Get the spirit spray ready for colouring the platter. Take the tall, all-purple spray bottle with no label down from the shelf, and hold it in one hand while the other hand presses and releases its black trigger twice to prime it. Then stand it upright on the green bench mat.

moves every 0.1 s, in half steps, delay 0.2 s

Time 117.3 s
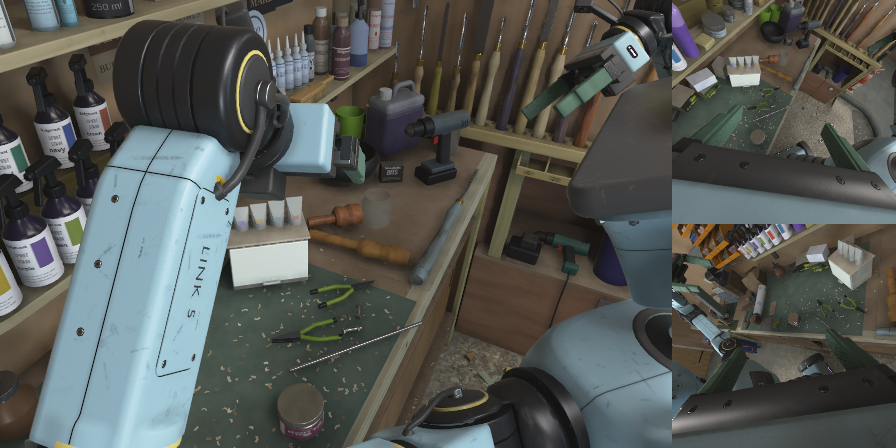C536 R578568417426562473502542591110e664594432 L497563358520566573598490482110e479583271

hold
L496502505501498502500
L491506516501492502495
L481512532504484502500
L467518548506478506495
L459522561508472509500
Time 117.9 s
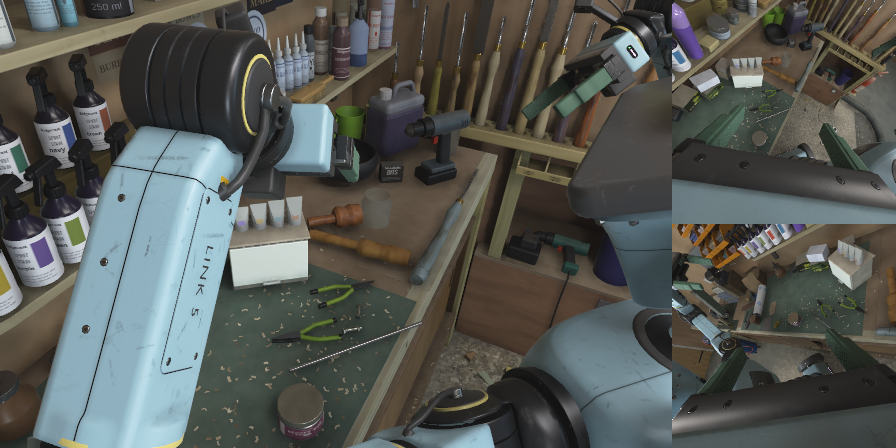C536 R578568417426562473502542591110e664594432 L496563361517565574599491486105e479583271

L453526570510466508495
L451528574510464508500
L451526574511464509495
L451526574511464509500
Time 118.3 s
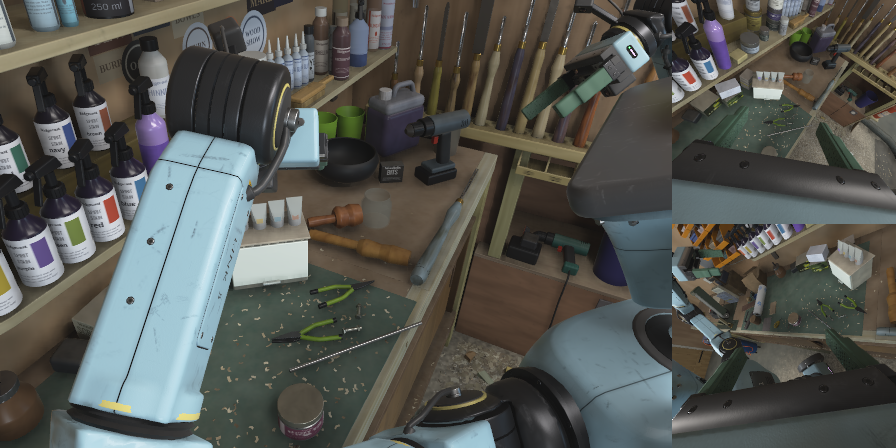C536 R578568417426562473502542591110e664594432 L487568374497561579600496507095e480581272

L451526574511462509495
L450526572511462509500
L450526572512464511496
L451526571512464511500e521438563
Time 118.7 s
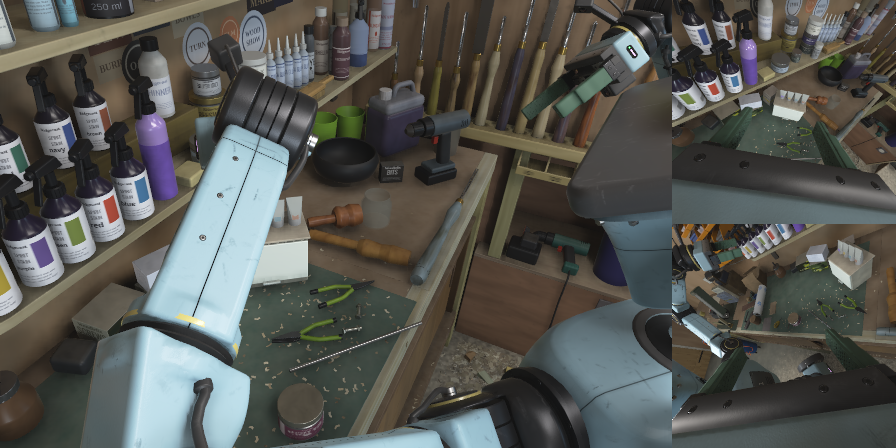C536 R578568417426562473502542591110e664594432 L476574389472554579595501533085e484570275

L451526571511464509495e493464582
L451526571511464509500e471486594
L450526570511464509495e473490600
L451526567514464510500e480494603
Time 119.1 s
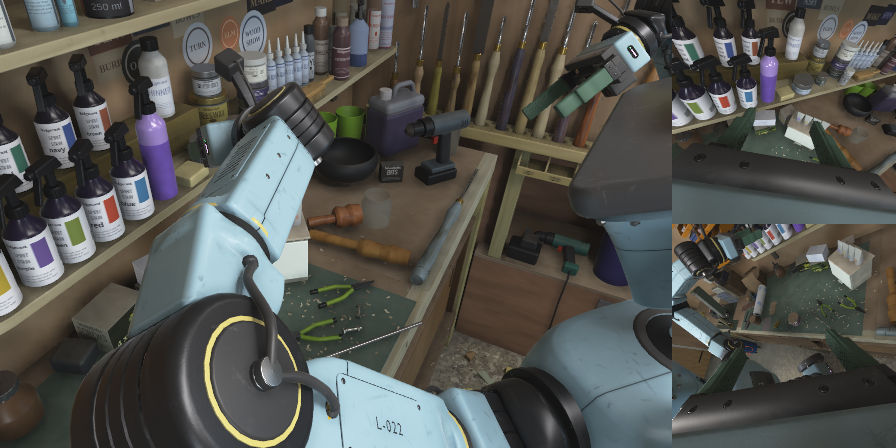C536 R578569417426561473502542591110e664594432 L466580404449546572583504556076e488558288

L452524561512464511495e481502604
L447524557511464509500e481514604
L442524553511464509496e483522600
L442526546511466509500e483530593
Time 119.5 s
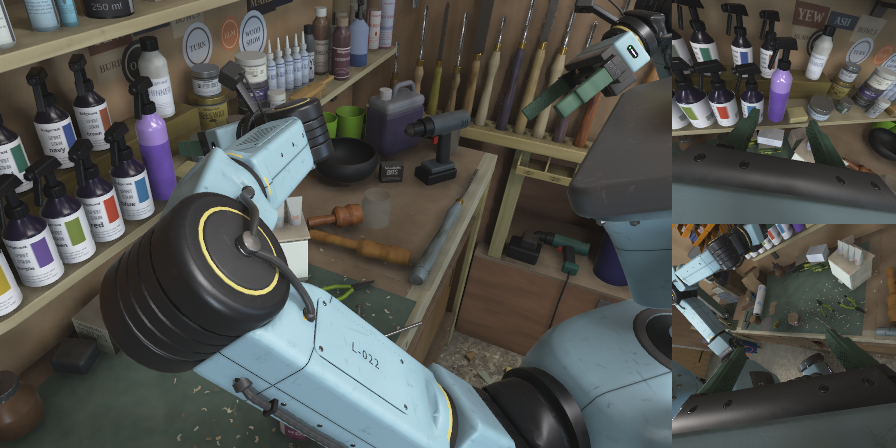C536 R578568417426562473502542591110e664594432 L455585418428536559565504576066e483556310

L445522537510470508500e483536579
L453516524507476507500e486534558
L466512513505484504500e491526537
L480506506502492503500e495514518
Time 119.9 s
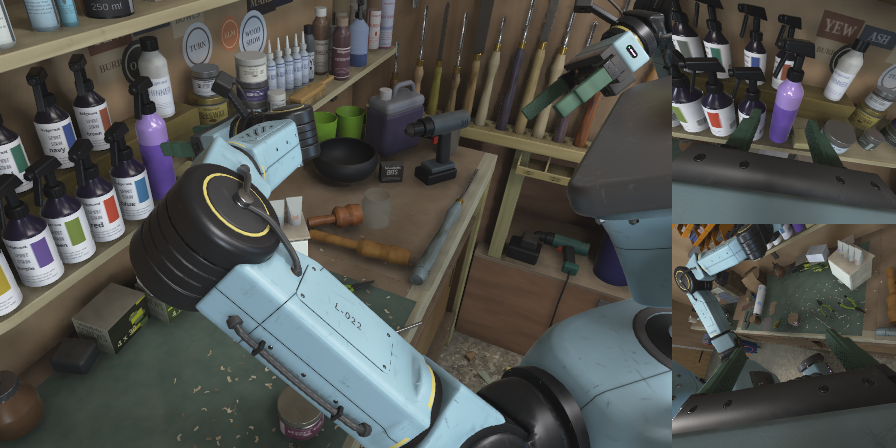C536 R578569418426561473502542591110e664594432 L443590428414528543545501589062e479562330

hold
hold
hold
L498500501
L491506511502500499500
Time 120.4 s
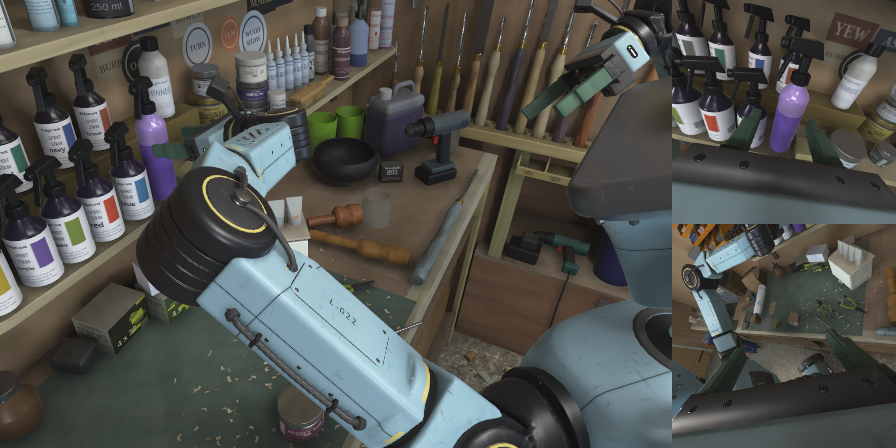C536 R578568417426561473502542591110e664594432 L439591429411526538540500592062e478566335

L483510521
L473512528
L463512527
L456510525
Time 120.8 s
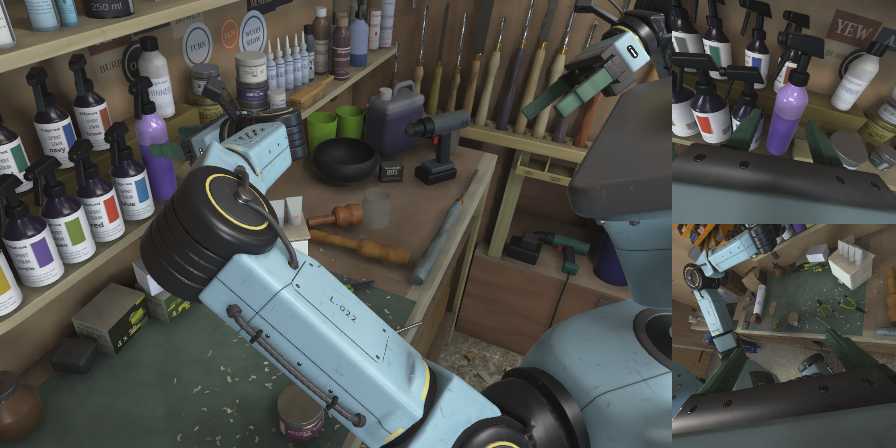C536 R578568417426561473502542591110e664594432 L436592432411526539540500592062e478567337

L456506520500500500500
L461506517
L470506513
L484502508
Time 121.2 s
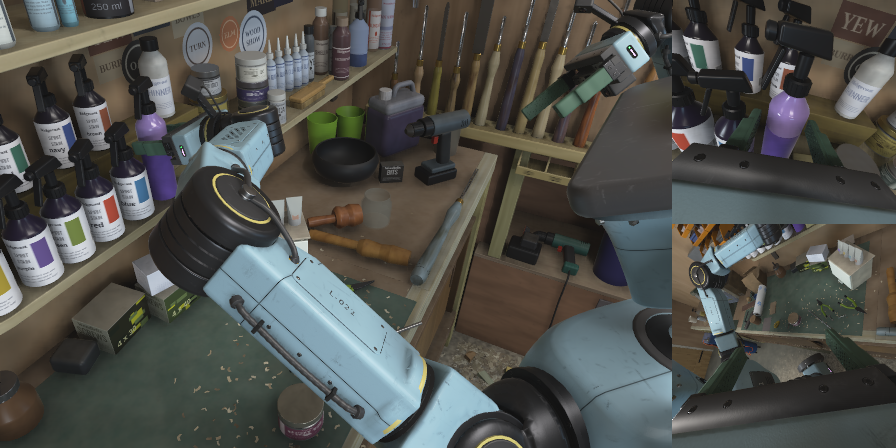C536 R578568417426562473502542591110e664594432 L427594437411526538539500592062e478570342

L495500503
hold
L500498500500500500460
L500500500500500500460
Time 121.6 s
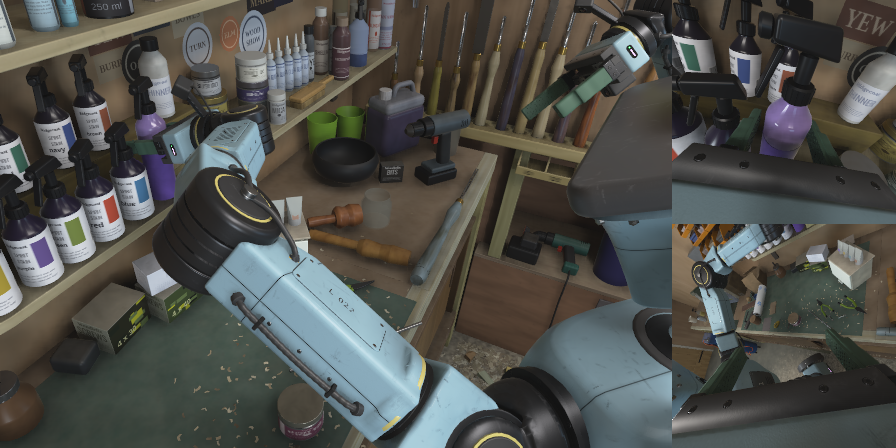C536 R578568417426561473502542591110e664594432 L424595438411526538540500592062e478571344

L500500500500500500460
L500500500500500500490
L500500500500500500490
L500500500500500500490
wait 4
L502488499
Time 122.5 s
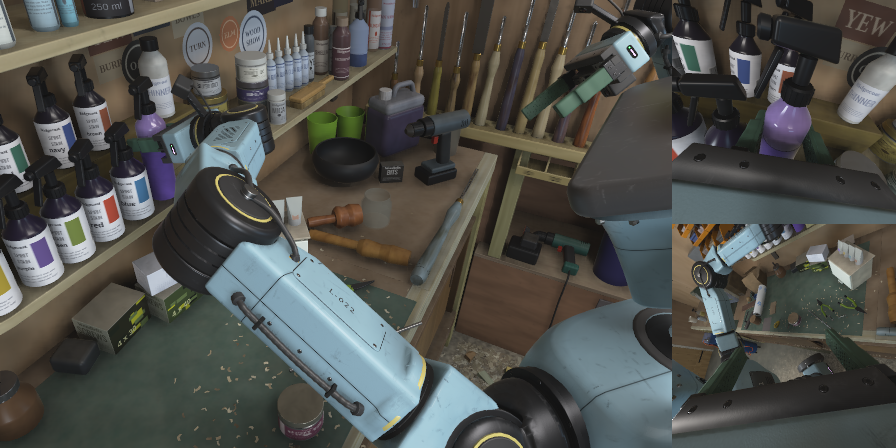C536 R578568417426561473502542591110e664594432 L424595438411526538540500592048e478571344

L507476496
L527470487e499492484
L549478479e490500478
L557486477500504500500e488498472
L557492477500508500500e491494465
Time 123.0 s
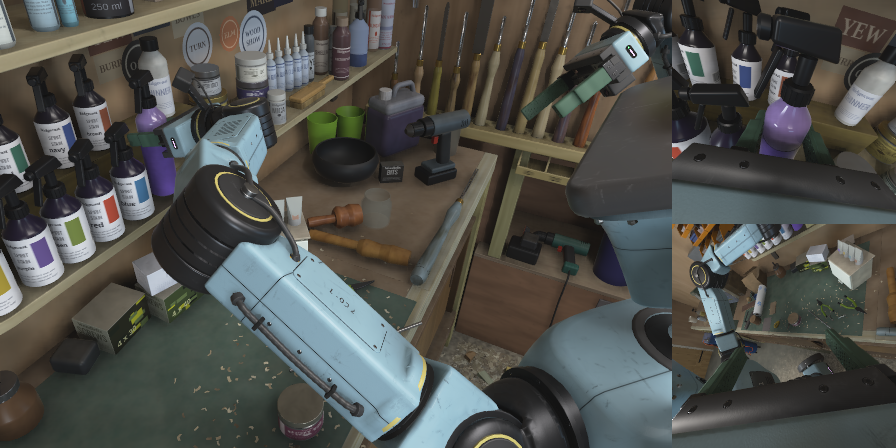C536 R578569418426561473502542590110e664594432 L427591437411526538540500592048e478570342

L557496481500520500500
L557498484500532500500
L555500485502538499500
L556504487502538499500
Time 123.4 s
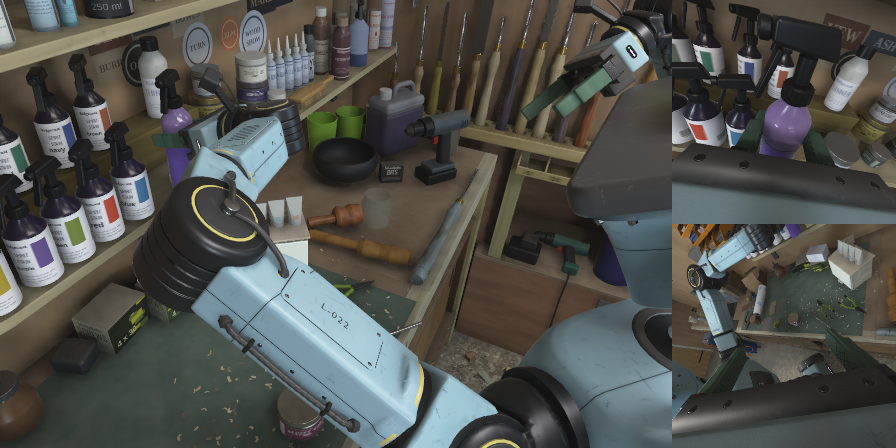C536 R578569418426561473502543590110e664594432 L439589433415526545547500588048e475569334

L558508493500538500500
L560512496500540500500
L558516497500540500500
L557518498500540500500
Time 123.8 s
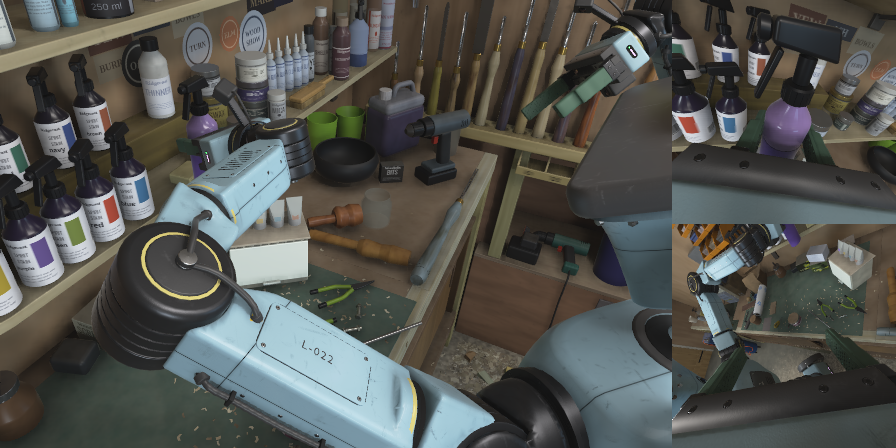C536 R578568417426561473502542591110e664594432 L451590430430526567569499573048e470573321

L558522500500538500500
L559522501500538500500
L560524503500540500500
L558526504500540500500
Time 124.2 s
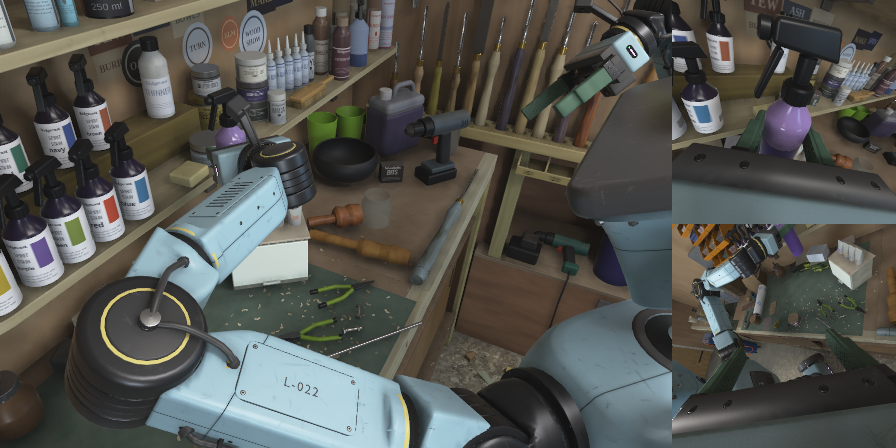C536 R578568417426561473502542591110e664594432 L464594429452526584587499550048e466580313

L558528504500538500500
L558528504500538500500
L560528503500538500500
R500502500 L560530500500538500500
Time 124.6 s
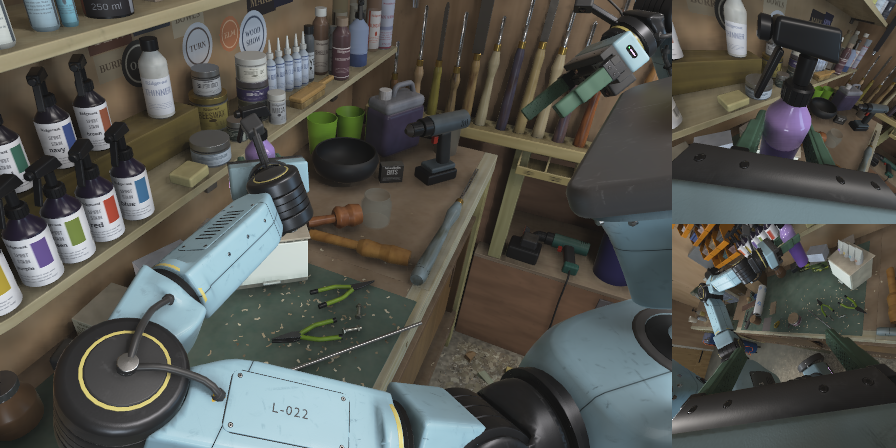C536 R578568417426561473502542591110e664594432 L477600430478526594597499523048e464587308

R494508502502496503500 L559530501500538500500
R484516506503492505494 L559528501500540500500
R472528512505488511500 L560528503500540500500
R462540516507484514495 L562528502501540502500
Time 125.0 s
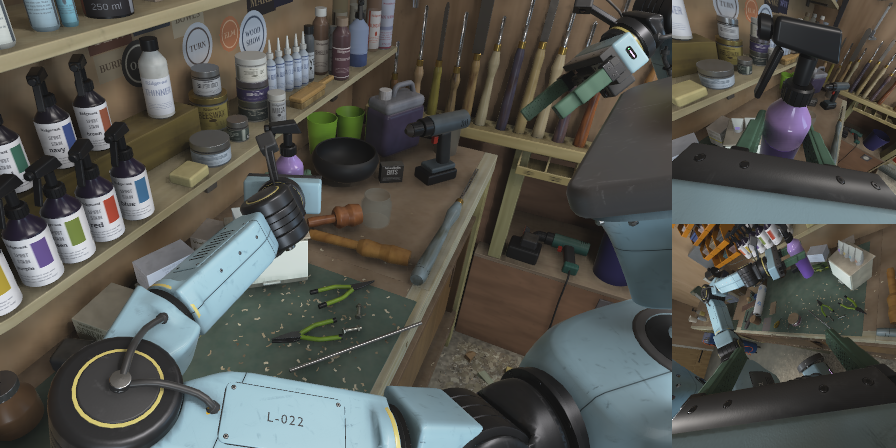C536 R578569418426561473501542591110e664594432 L490606430505526596600500495048e463590307

R457548519509480518500 L562528499501538502500
R453550520509478518494 L559526499500538500500e526434535
R451552521511478519500 L559526499500538500500e527438544
R451552521511478519495 L560530496500540500500e525452551
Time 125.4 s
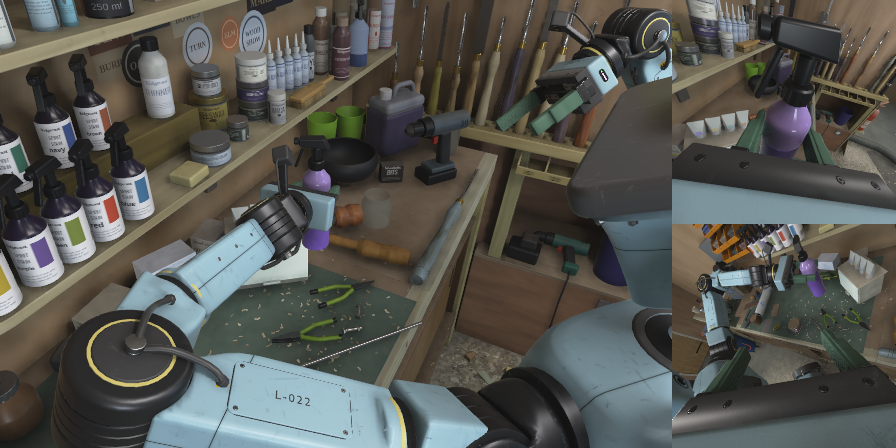C536 R570577421424555467486536592099e660603434 L503612430533526591594500466048e465583310

R453552520511478519500 L560528496500538500500
R453552520511478519495 L560528496500538500500
R451552521511478519500 L562528495501538502500
R451552521509478518495 L559528494501538502500
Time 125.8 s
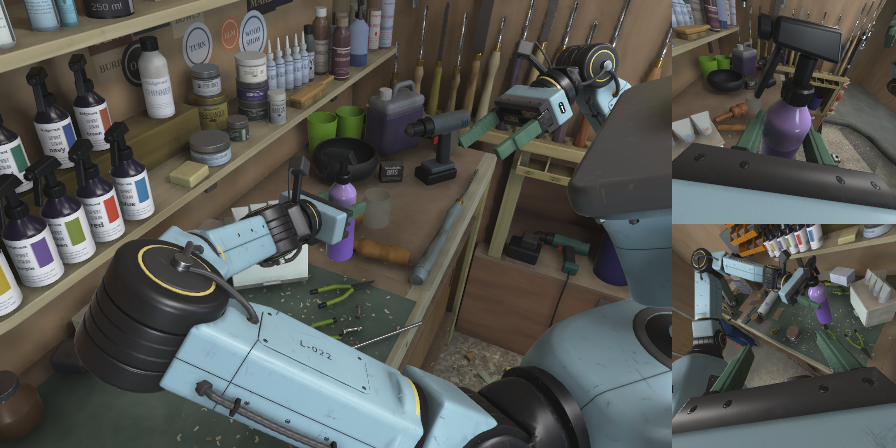C536 R560588425423547458467526591088e653615435 L515618429557526578581499441048e470573320

R453552520509478518500 L559528494500540500500
R455552518511478519496 L556528494500538500500
R457548519511480519500 L552526494500534500500
R461544517508482516500 L546522493500530500500
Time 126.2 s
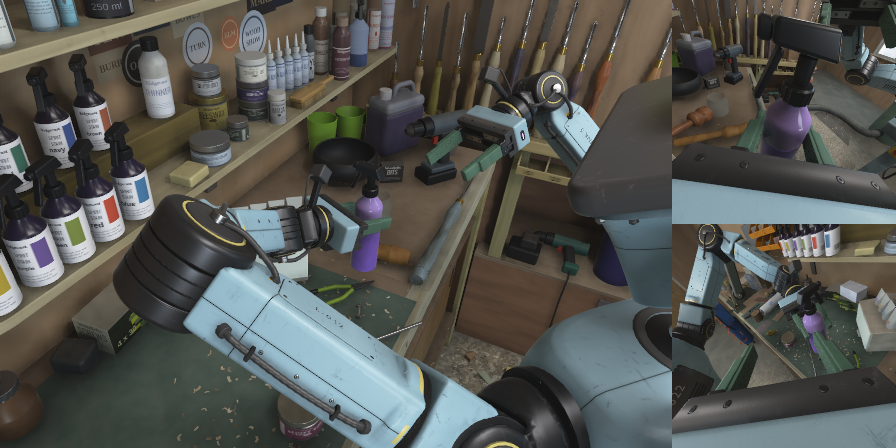C536 R549600429425540448449514585078e644624434 L528625428577526559561500421048e474571334

R470532513508486512500 L535516495500524500500
R481522508506492508500 L522510497500516500500
R491510504 L511504498
R496504501500500500497
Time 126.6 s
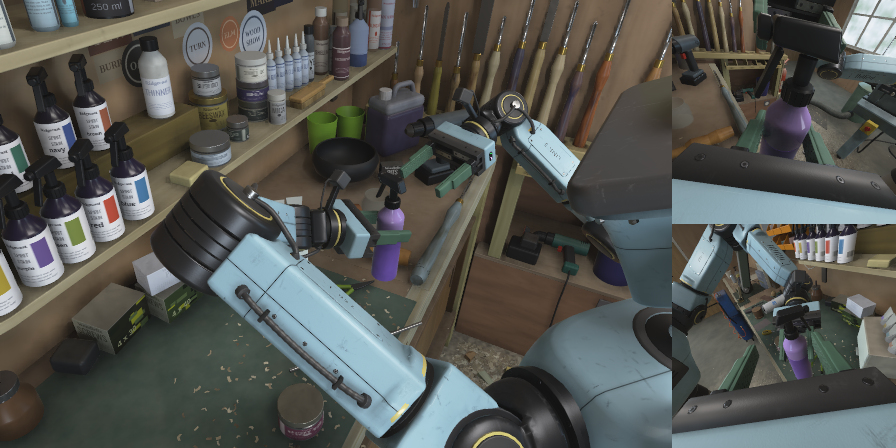C536 R541609433428535440436502577074e635629432 L537630427588526540542500409048e478572345

R499500498500500500497
hold
hold
hold
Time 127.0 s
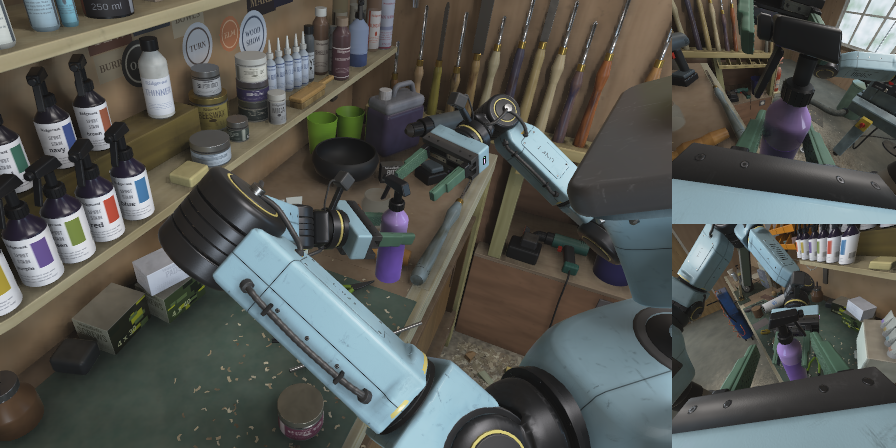C536 R540611433428534439435500576071e633629431 L538630427589526537539500408048e478573347

hold
R491504497502498499500
R480510492
R470518484501496497500
R464522478
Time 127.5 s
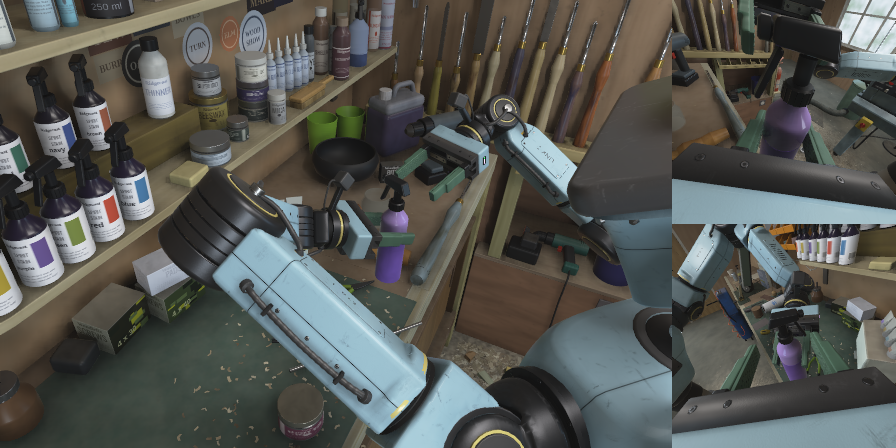C536 R539611433429534439435500576071e633629431 L538630427589526538539500408048e478573347

R462520472
R467518472
R472514476
R481512482
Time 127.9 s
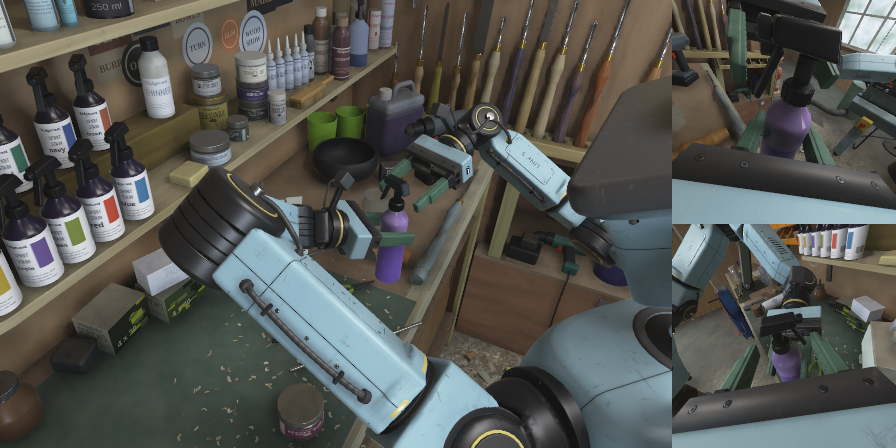C536 R532615428430535438434501575071e628630429 L538630427589526538539500408048e478573347

R489506491
hold
hold
R502498499500500500460
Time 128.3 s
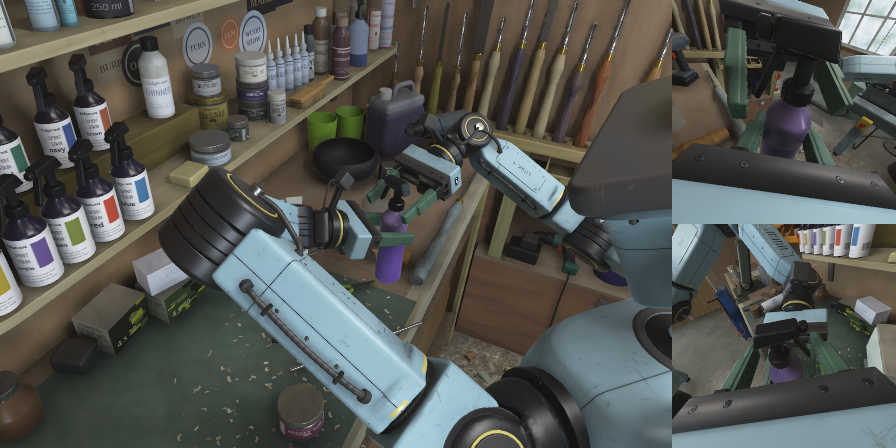C536 R527617424430535438434501575071e625631428 L538630427589526538539500408048e478573347

R502500499500500500460
R500500500500500500460
hold
hold
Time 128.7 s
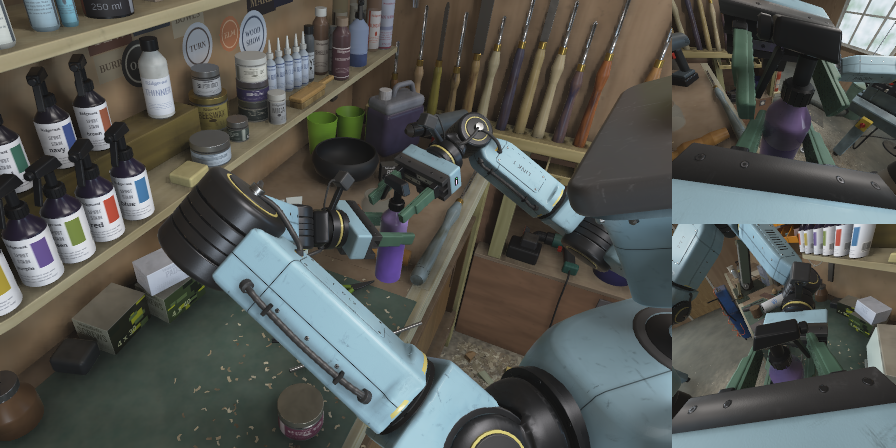C536 R527617424430535438434501575054e625631428 L538630427589526537539500408048e478573347

hold
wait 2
R500498500500500500490
hold
R500496500
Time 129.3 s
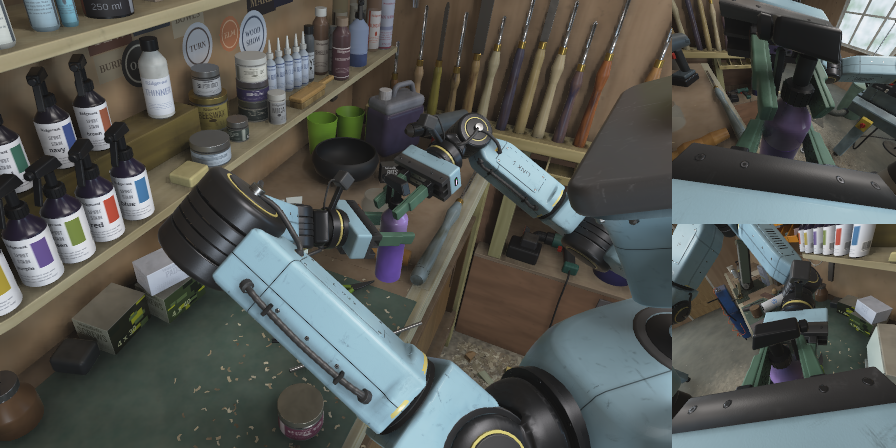C536 R527618424430535438434501575034e625631428 L538630427589526538539500408048e478573347

hold
hold
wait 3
R500498500500500500536
hold
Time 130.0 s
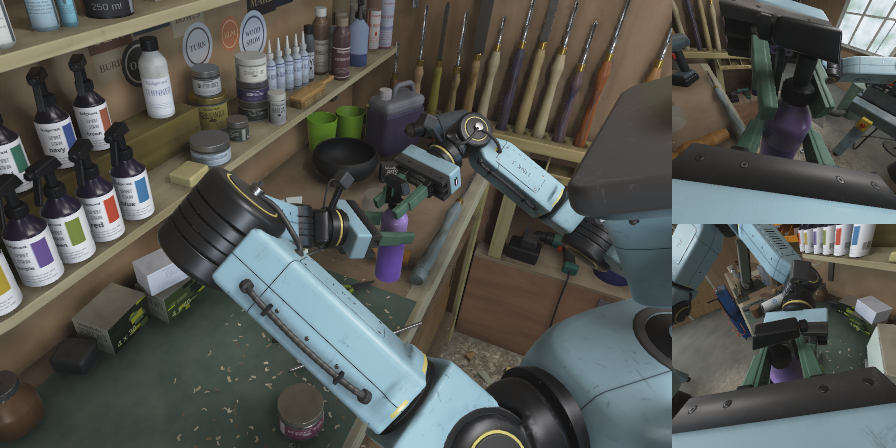C536 R527617424430536438434501575034e625631428 L538630427589525538539500408048e478573347

L498500501500500500500
L498498501e496508498
hold
hold
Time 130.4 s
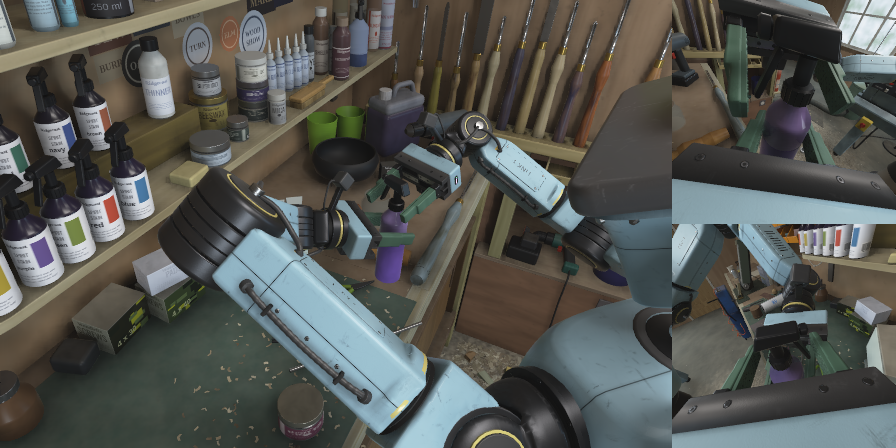C536 R527617424430535438434501575070e625631428 L538630427589526537539500408048e478573347

hold
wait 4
R500502500
hold
hold
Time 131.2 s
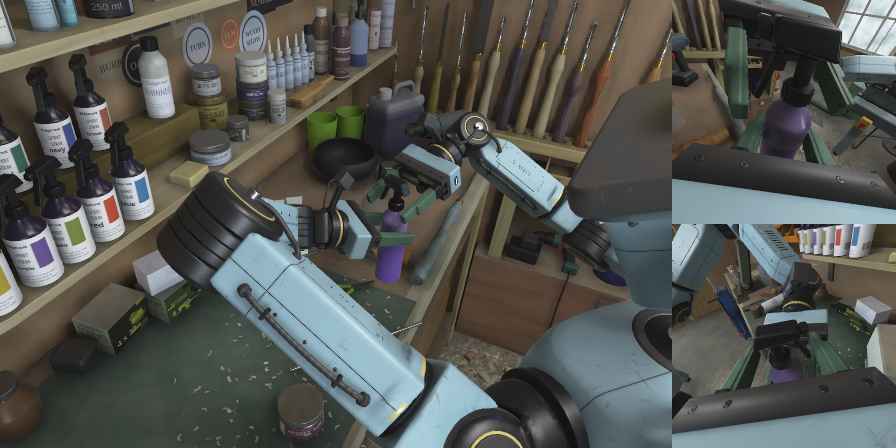C536 R527617424430536438434501575070e625631428 L538630427589526537539500408048e478574346

hold
R500500500500500500460
R500500500501500502460
R502500499501500502462
hold
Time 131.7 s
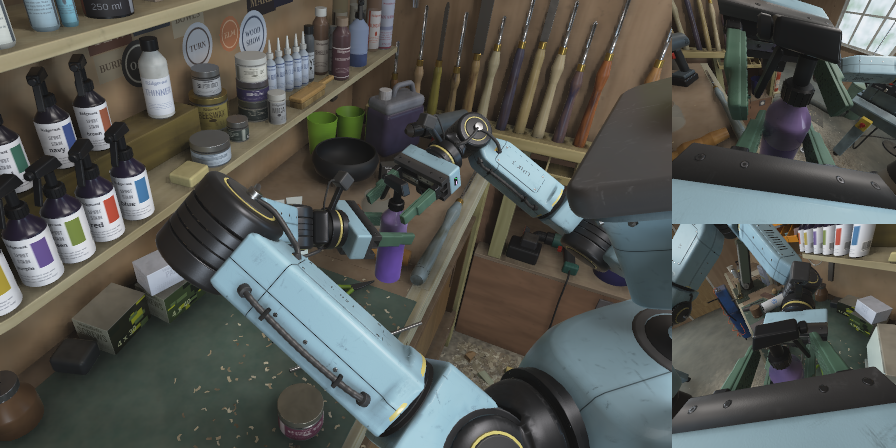C536 R527617424430536438434501575066e625631428 L538630427589526537539500408048e478574346

R502498499
hold
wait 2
R500498500500500500490
R500498500500500500536
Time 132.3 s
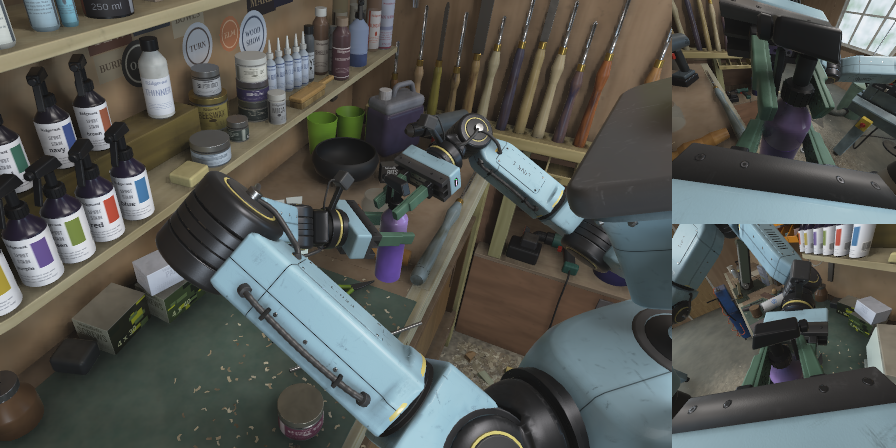C536 R527618424430535438434500575034e625632428 L538630427589526537539500408048e478573346

hold
hold
hold
hold
hold
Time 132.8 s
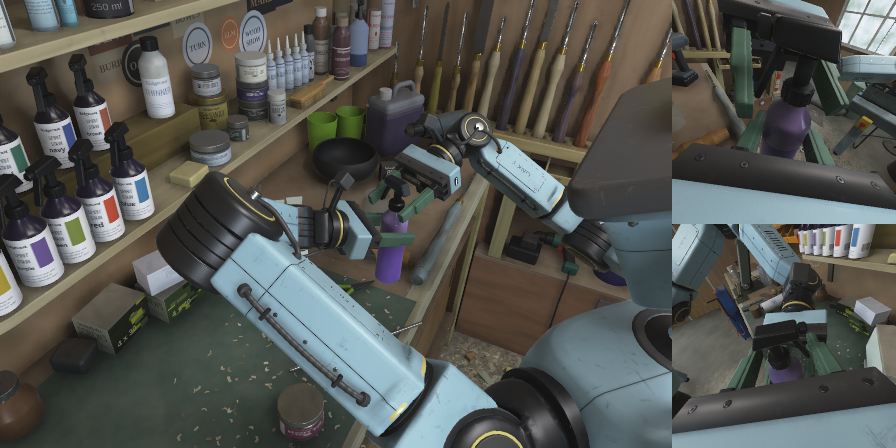C536 R527617424430535438434500575069e625631428 L538630427589526537539500408048e478574346

R501500502 L499498498
R510496508 L492498491
R521490517 L479500483
R541482528 L456504477500494500500
R558478533 L435508471500486500500
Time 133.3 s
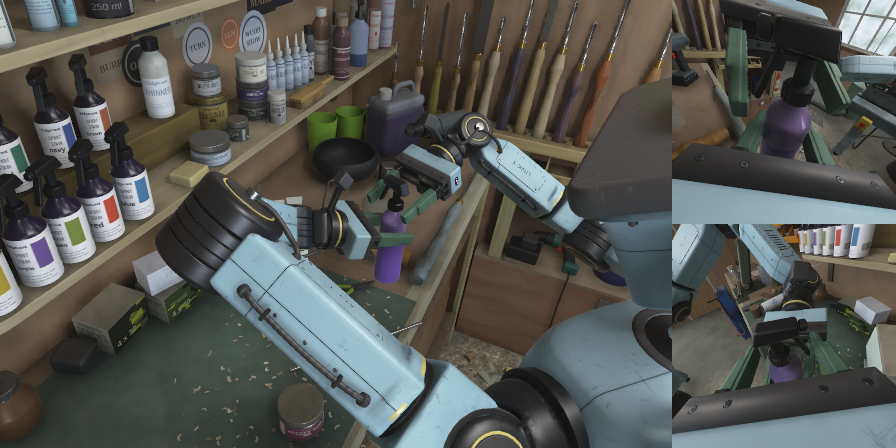C536 R528617425430535438434500575070e626631428 L537630426589526537539500408048e477573346

R574482525 L415512470500476500500
R576486509 L405516473500470500500
R562494502 L397518475501468502500
R540496499 L395518476501468502500
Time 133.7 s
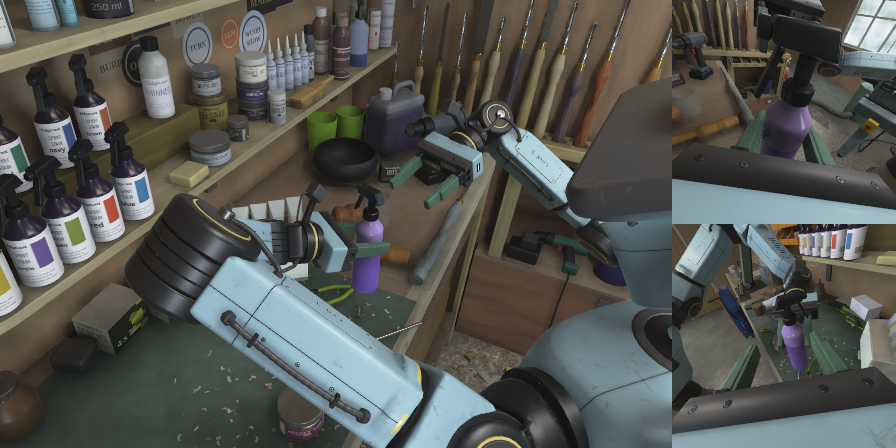C536 R540613431430535438434500575070e634630431 L525632421585526546548500412048e472574335

R521498498 L394518475500466500500e479524425
L396518474500466500500e483526427
L396518474500466500500e489524433
L396520474498466501500e494520444
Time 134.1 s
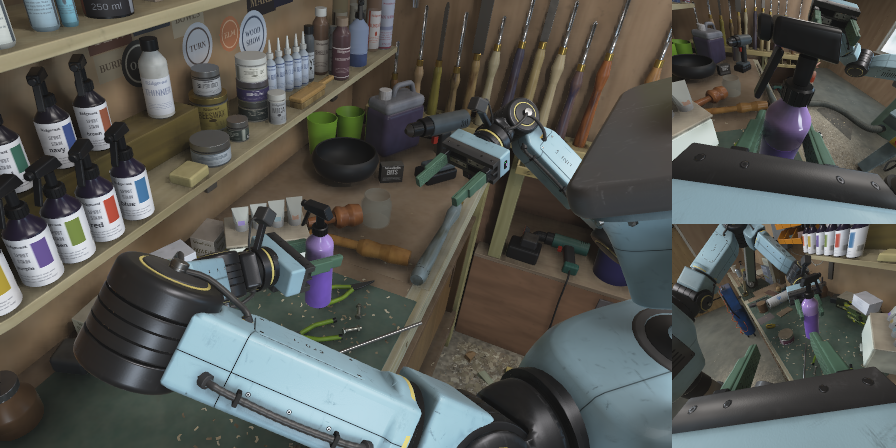C536 R549612431430535438434500575070e641632432 L503636415571525565568500426048e467579319

L400524476498466501500e494522448
L405532477500466500500e493528454
L419548480500464500500
L434560484500464500500
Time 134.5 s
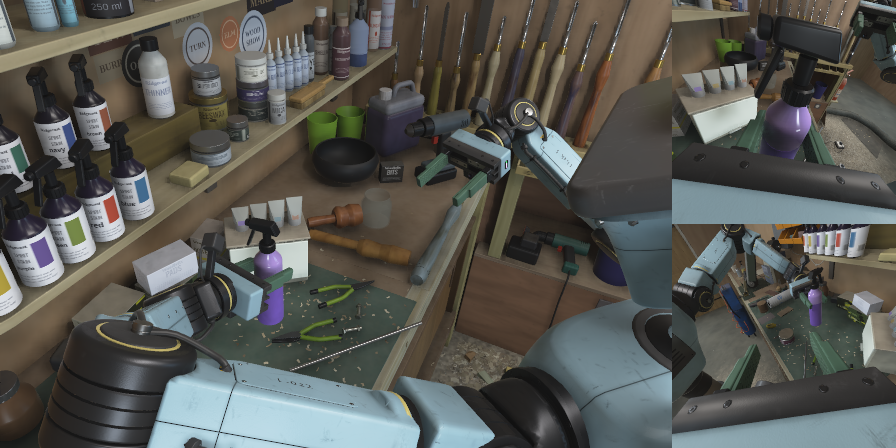C536 R550612431430535438434500575070e641632432 L481640410553526581584500445048e465584305

L454568490498466501500
L472568495498472501500
L489556498500480500500
L496538498500488500500
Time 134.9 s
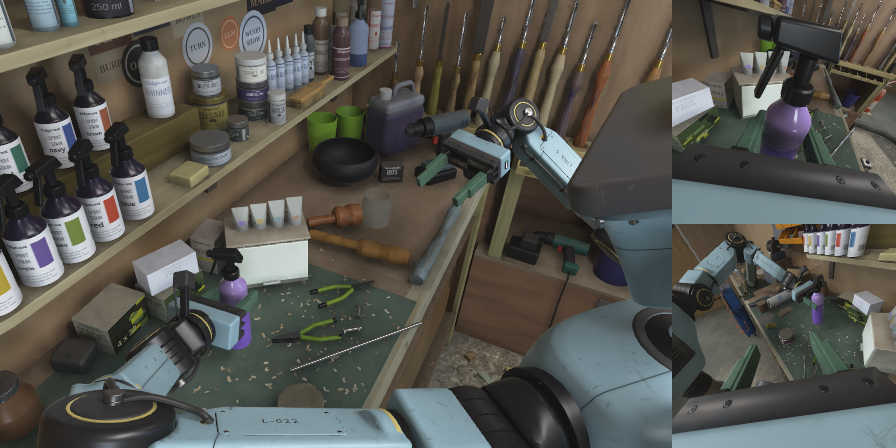C536 R549612431430535438434500575070e641632432 L467653407530526592595500469048e463595297

L499518498
L500504500
hold
hold
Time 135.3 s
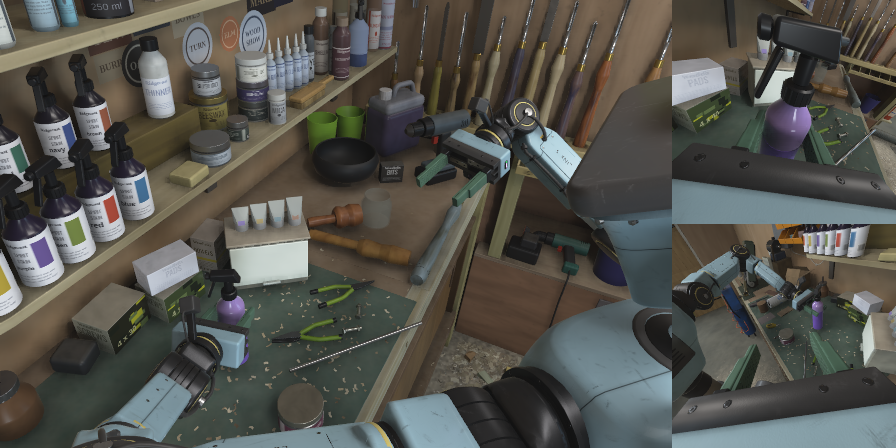C536 R549612431430535438434500575070e641632432 L465661407521526594598500478048e462604294

L500508500500498500500
L500516500
L500520500
L499520498
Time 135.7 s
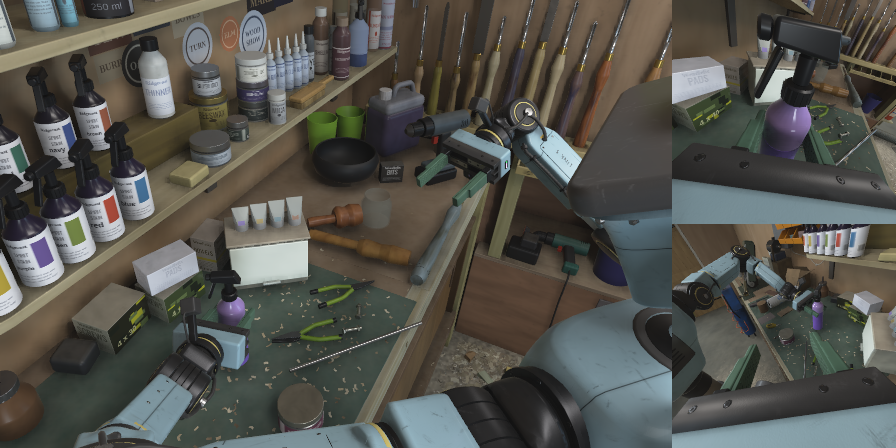C536 R550612431430535438434500575070e641632432 L465663407520526594598500479048e462605294

L499516498
L500512500
L500510500
L500510500
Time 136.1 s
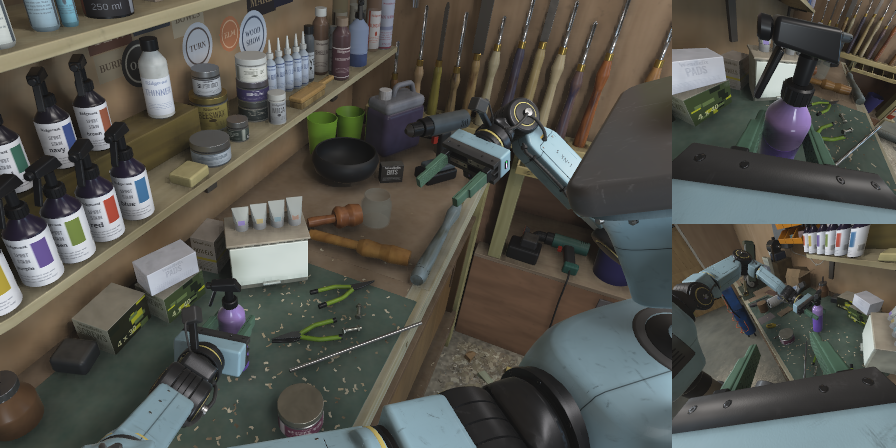C536 R549612431430535438434500575070e641632432 L465666407520526594598500479048e462609294

hold
L500512500
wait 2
L500512500497500499525
hold
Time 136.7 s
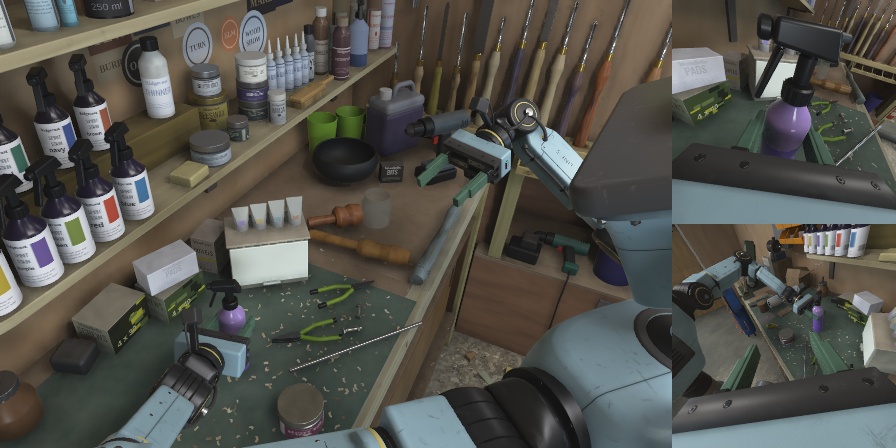C536 R550612431430535438434500575070e641632432 L465667407520525595598500479048e462610294

hold
hold
L501498494501500502504
L498494487
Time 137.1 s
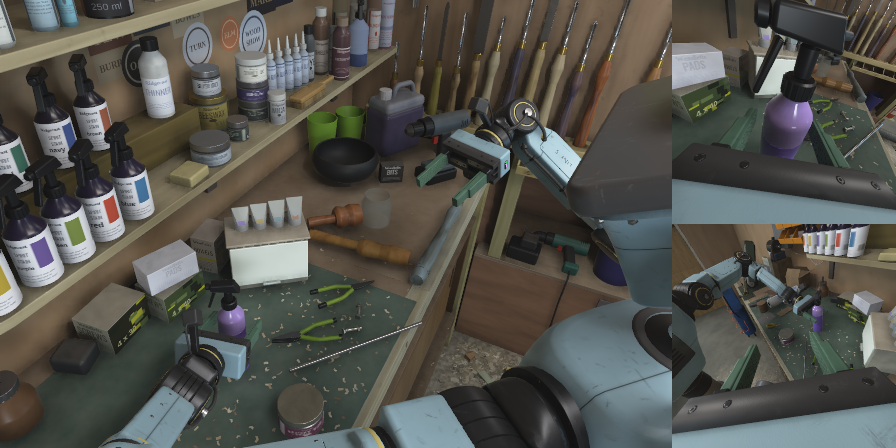C536 R549612431430535438434500575070e641632432 L465668407520527594598500479073e462611294

L494488473500500500510
L491480458
L489472445500502500504
L485464435
